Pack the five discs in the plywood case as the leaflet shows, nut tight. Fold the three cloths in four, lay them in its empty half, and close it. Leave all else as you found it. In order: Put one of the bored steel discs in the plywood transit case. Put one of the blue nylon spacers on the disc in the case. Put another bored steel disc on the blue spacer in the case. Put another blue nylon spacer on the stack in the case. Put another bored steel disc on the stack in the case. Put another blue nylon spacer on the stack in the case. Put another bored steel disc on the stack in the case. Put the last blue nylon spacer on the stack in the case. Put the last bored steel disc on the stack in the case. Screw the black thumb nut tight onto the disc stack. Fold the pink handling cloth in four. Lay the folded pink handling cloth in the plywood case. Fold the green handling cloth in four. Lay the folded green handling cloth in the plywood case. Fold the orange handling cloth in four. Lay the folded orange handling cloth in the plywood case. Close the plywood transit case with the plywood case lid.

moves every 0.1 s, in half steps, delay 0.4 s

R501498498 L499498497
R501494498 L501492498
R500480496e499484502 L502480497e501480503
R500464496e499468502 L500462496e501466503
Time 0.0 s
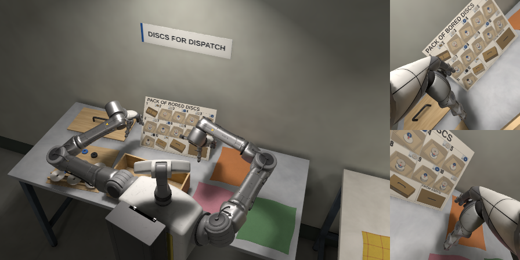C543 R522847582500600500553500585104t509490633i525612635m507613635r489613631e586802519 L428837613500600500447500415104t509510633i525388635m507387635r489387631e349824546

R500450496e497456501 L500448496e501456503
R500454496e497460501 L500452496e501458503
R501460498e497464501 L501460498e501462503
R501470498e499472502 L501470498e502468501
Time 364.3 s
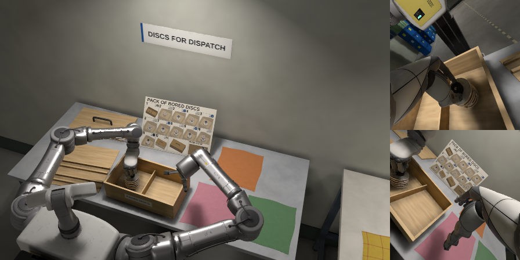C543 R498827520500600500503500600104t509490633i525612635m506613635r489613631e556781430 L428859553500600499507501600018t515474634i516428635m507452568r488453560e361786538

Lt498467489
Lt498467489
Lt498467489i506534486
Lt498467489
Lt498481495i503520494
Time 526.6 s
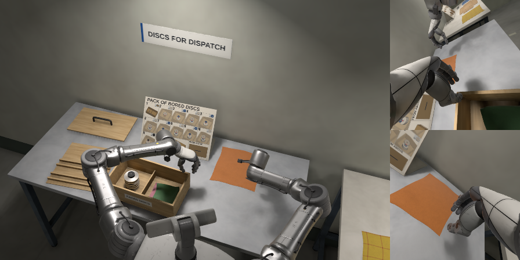C543 R586849553500600500526500597033t514526634i525576636m506576636r488576631e622776452 L506844549500600499401500485032t515473634i525425635m507425635r489424631e407782502

L543506522503464499500
L542506524503464499500e548518516
L540508523503464499500e549518514
L540506523503464499500
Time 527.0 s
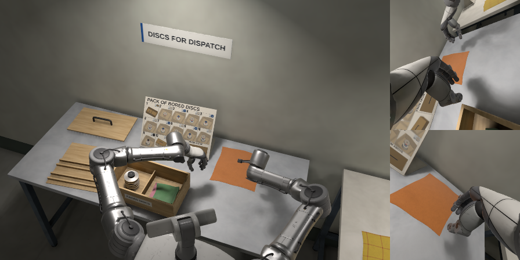C543 R586849553500600500526500597033t514526634i525576636m506576636r488576631e622776452 L516845553499600499408499460033t515474634i525425635m507425635r489424631e415784505

L540506523503464499500
L543508522502464501500
L542506524500464500500
L542506524503464499500
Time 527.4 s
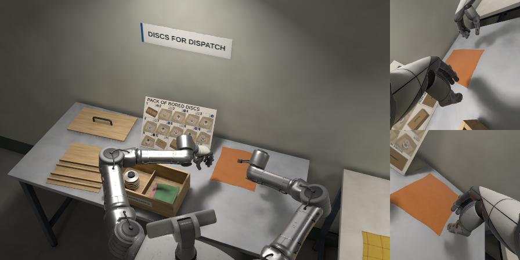C543 R586849553500600500526500597033t514526634i525576636m506576636r488576631e622776452 L525846558500600499422500438033t515474634i525425635m507425635r489424631e424787508

L538506522503466499500
L535504520502468501500
L528502516502474501500
L519502511502482501500
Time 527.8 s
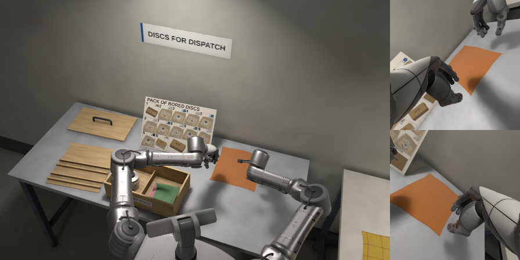C543 R586849553500600500526500597033t514526634i525576636m506576636r488576631e622776452 L533848564500600499441499419033t515474634i525425635m507425635r489424631e436792510

hold
L501500498
L499498497
hold
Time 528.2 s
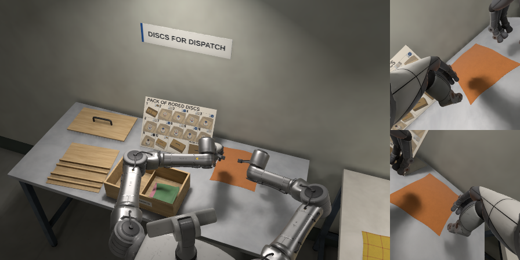C543 R586849553500600500526500597033t514526634i525576636m506576636r488576631e622776452 L540849568500600500459500409033t515474634i525425635m507425635r489424631e446794511

hold
hold
L498498499
L496498500
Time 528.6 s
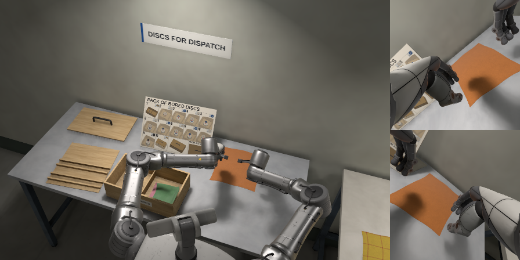C543 R586849553500600500526500597033t514526634i525576636m506576636r488576631e622776452 L541850569500600500460500408033t515474634i525425635m507425635r489424631e447794511

hold
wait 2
B503500500
B511500500
B522500500
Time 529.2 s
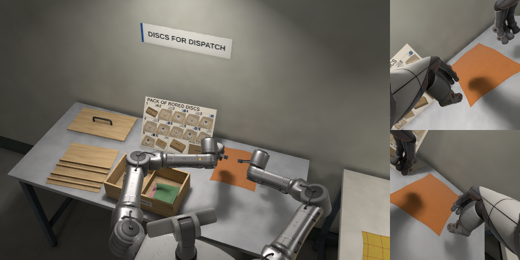C543 R586849553500600500526500597033t514526634i525576636m506576636r488576631e622776452 L541850569500600500460500408033t515474634i525425635m507425635r489424631e447794511

L502504504 B531500500
B536500500
L500500500500498500500 B536500500
B531500499
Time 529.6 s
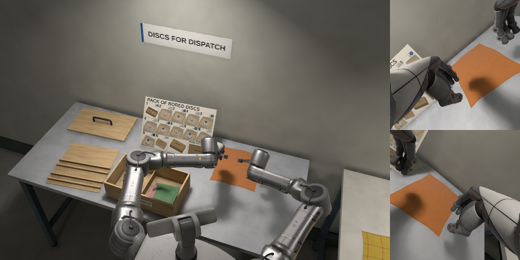C543 R586848555500600501526499597033t514526634i525576636m506576636r488576631e623776456 L541849571500600500460500408033t515474634i525425635m507425635r489424631e448794515

B522500499
B511500500
hold
hold
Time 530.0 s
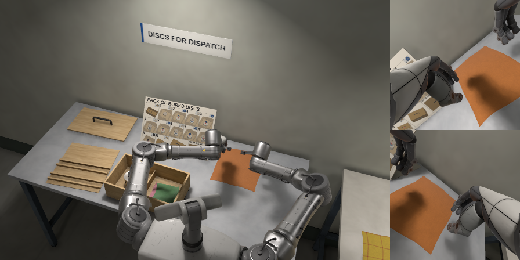C543 R592850571500600500526500597033t514526634i525576636m506576636r488576631e628776470 L547851586500600500461500408033t515474634i525425635m507425635r489424631e453794529

hold
hold
hold
hold
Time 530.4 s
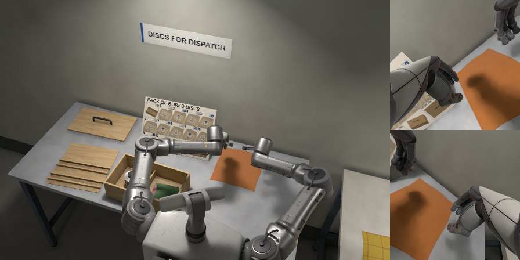C543 R593849574500600500526499597033t514526634i525576636m506576636r488576631e629776472 L548849589500600500461500408033t515474634i525425635m507425635r489424631e454794532

hold
hold
hold
hold
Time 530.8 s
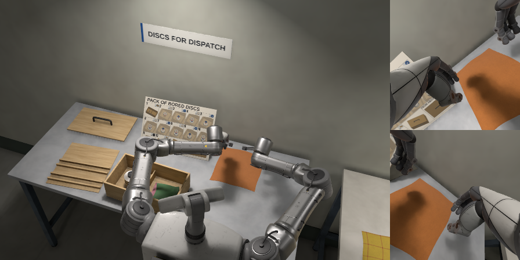C543 R593850574500600500526500597033t514526634i525576636m506576636r488576631e629776472 L548850590500600500461500408033t515474634i525425635m507425635r489424631e454794532

R502508501t500499500m500501500r500501500 L499508502t500501500i500499500m500499500r500499500
R502518504 L500518504
R507534508 L499532509500498500500
R509544512 L500544512
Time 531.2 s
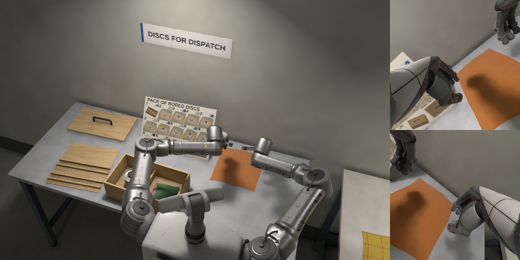C543 R593849574500600500526500597033t514526634i525576636m506576636r488576631e629776472 L548850589500600500461500408033t515474634i525425635m507425635r489424631e454794532

R510554510500500500500 L500554512500498500500
R508554509 L498554511
R504558505e482542515 L497556505
R503556502e482538511 L498554503e516532493
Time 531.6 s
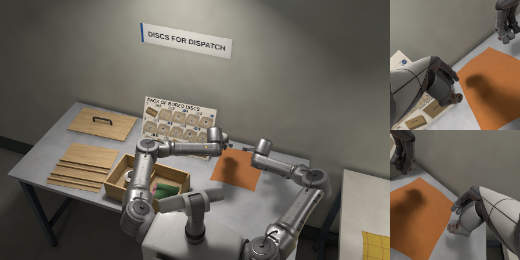C543 R594855576500600500526500597035t514525634i525576636m506577636r488577631e628781474 L548855591500600500462500408034t515474634i525424635m507424635r489423631e456798531

R503556499 L498554499e517530491
R503550499 L498548499e517528491
R502542497 L499542497e514528492
R499526497 L498528499
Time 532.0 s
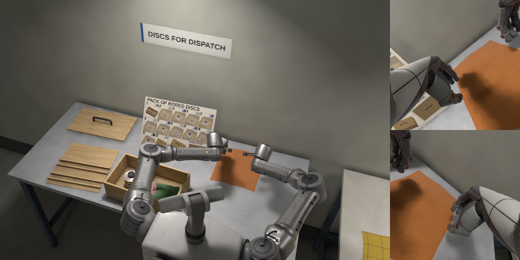C543 R596867578500600500526500597035t514525634i525576636m506577636r488577631e625789475 L548867593500600499462499407034t514474634i525424635m507424635r489423631e458806530

R499512497
L499500497
hold
hold
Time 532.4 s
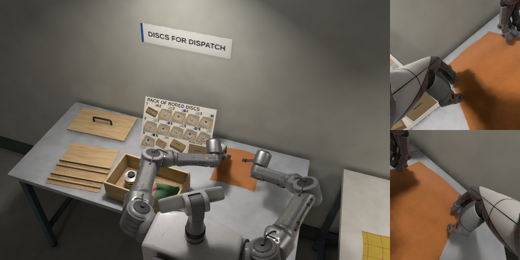C543 R596877578500600500526500597035t514525634i525576636m506577636r488577631e624795476 L548877594500600500462500407034t514474634i525424635m507424635r489423631e460810529

hold
hold
hold
R497498498
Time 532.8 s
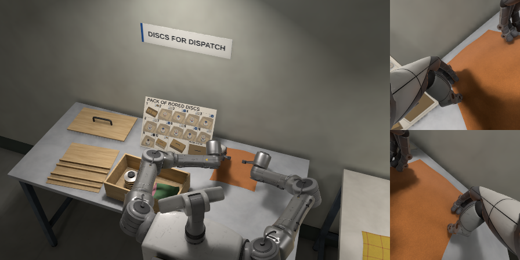C543 R596878578500600500526500597035t514525634i525576636m506577636r488577631e624796476 L548878594500600500462500407034t514474634i525424635m507424635r489423631e460810529

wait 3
R499502497 L499502497
R499510497 L499510497
R498516499 L499516497
R498516499 L498516499
L497512498
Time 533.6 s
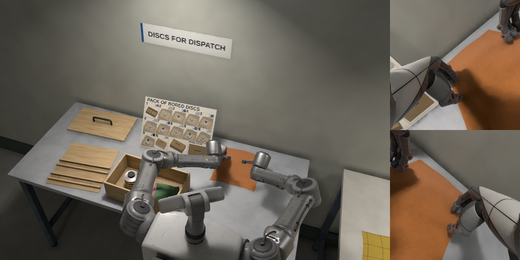C543 R596879578500600500526500597035t514525634i525576636m506577636r488577631e623796476 L548878594500600500462500407034t514474634i525424635m507424635r489423631e460811529

R500504496i500501500 L498510496
L499510497500498500500
L498508499t500501500
hold
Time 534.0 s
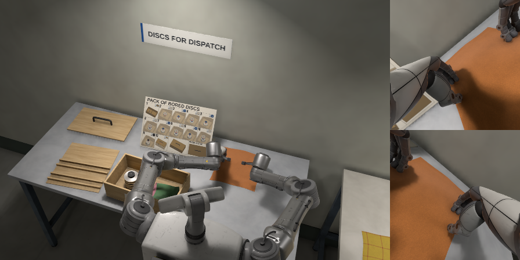C543 R596881578500600500526500597035t514525634i525576636m506576635r488577631e622798476 L548881594500600500462500407034t515474634i525424635m507424635r489423631e461813528

Lt500501501
R499506497 L498506496
Rm500499500 L498504496
R499504497 Lm499499501
Li501500500
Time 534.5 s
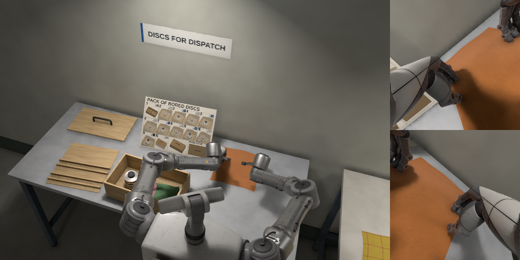C543 R596881578500600500526500597034t514526634i525576635m506576635r488577631e622798476 L548881594500600500463500407034t515474634i525424635m507424635r489423631e461813528

Rt500499500 Lt500502500
hold
Rm501500500 Lt500502500
Lt500502500i500499500
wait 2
Rt500502500i500496500m499497500r500496500 Lt500497500i499503500m500503500r500504500
Rt501504500i500495500m499495500r500495500 L498506499t501496500i499505500m500505500r500505500
Ri500495500r500495500 Lt501496500r500505500
Rt501504500i500495500m500495500r500495500 Lt501496500i500505500m501505500r500505500
R501506498t501503500i500495500m500495500r500495500 Lt501496500i500505500m501504500r500505500
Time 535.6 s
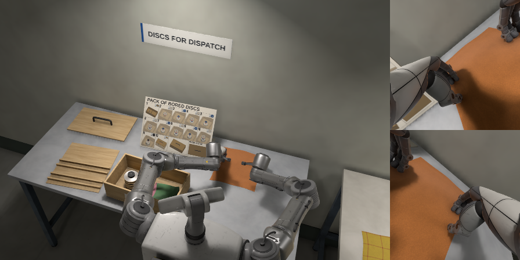C543 R596881578500600500526500597034t514526634i525575636m507575635r488576631e622798476 L548881594500600501463501407034t514474634i525424635m506424635r489424631e461813528

Rt501503500i500494500m500495500r500495500 Lt501496500i500505500m500505500r500505500
Rt501504500i500494500m500495500r500495500 Lt501496500i500505500m500505500r500505500
Ri500494500m500495500r500495500 Lt501495500i500505500m500505500r500505500
R501504498t501504500i500494500m500495500r500495500 Li500505500m500505500r500506500
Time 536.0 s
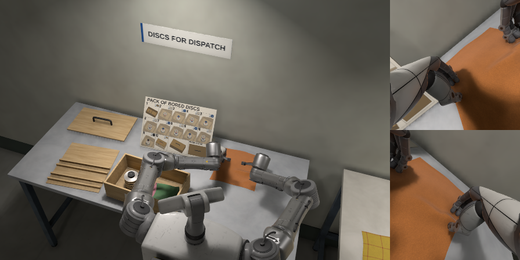C543 R596881578500600500526500597023t515529634i525569636m506569635r488569631e622798476 L548881594500600500463500407024t515471634i525430635m507431635r489431632e461813528

Rt501504500i500494500m500495500r500495500 Lt501495500i500505500m500505500r500506500
Rt501504500i500494500m500495500r500495500 Lt501495500i500505500m500505500r500506500
Rt501504500i500494499m500495500r500495500 Lt501495500i500505500m500505500r500506500
Rt501504500i500494499m500495500r500495500 Lt501495500i500506500m500505500r500506500
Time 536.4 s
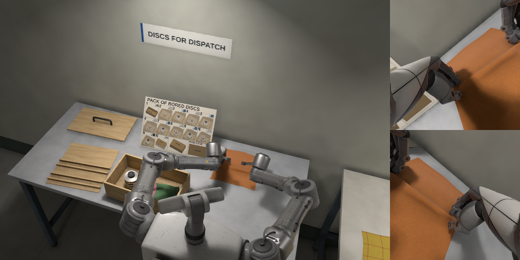C543 R596881578500600500526500597013t516533634i525562636m506563635r488563631e622798476 L548881594500600500463500407014t516466634i525436636m507437635r489438632e461813528

R500504496t501504500i499495499m500495500r500494500 Lt501495500i500506500m500505500r500505500
Rt501505500i499496499m500495500r500495500 Lt501494500i500506499m500505500
Rt500502500i499498500m500499500 Lt501493500i500505499m500505500
Rt501511497i498495498m500497498 L499506497t501492498i499505498m499502499
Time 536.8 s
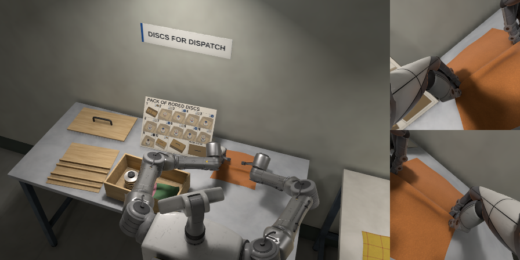C543 R596881578500600500526500597003t516537634i526555635m506557636r488556632e622798476 L548881594500600500463500407003t516462635i525442636m507442635r489445632e461813528

Rt502518494i497490496m500494497 Lt502484494i497510496m499505497
Rt503524491i497488495m499492496 Lt503475490i496514494m499508496
Rt503523492 Lt503474491
Rt503523492 Lt503474491
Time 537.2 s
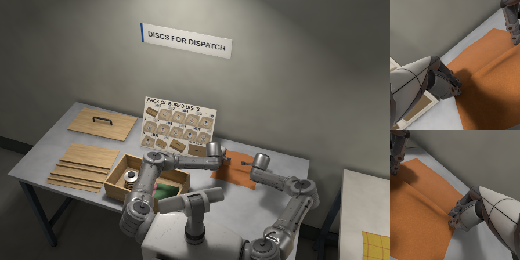C543 R596881578500600500526500597001t516537635i525553635m507555636r488551632e622798476 L548881594500600500463500407000t517460636i526446636m507446636r489448632e461813528

Rt503523492 Lt503475491
R501506498t503523492 Lt503476491
Rt503523492 L499504497t503476491
Rt503523492 Lt503476491
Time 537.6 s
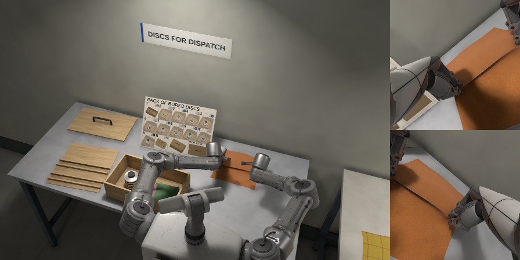C543 R596881578500600500526500597000t516538635i524552635m506554635r488551632e622798476 L548881594500600500463500407000t517459635i528448635m506448636r489448632e461813528

Rt503523492 L499506497t503477491
Rt503523492 Lt503477491
Rt503523492 Lt503477491
R501504498t503523492 Lt503477491
Rt503523492 Lt503477491
Rt503523492 Lt503477491
Rt503523492 Lt503477491
R502506497t503523492 Lt503477491
Rt503523492 Lt503477491
Rt503523492 Lt503477491
Rt503523492 Lt503477491
Rt503523492 Lt503477491
R501502498t503523492 L499502497t503477491
R501494498t503523492 L499494497t503477491
R501482498t503523492 L498482499t503477491
R501468498500500500500t503523492 L498468499t502479492
R499458495t503523492 L499458497t502481492
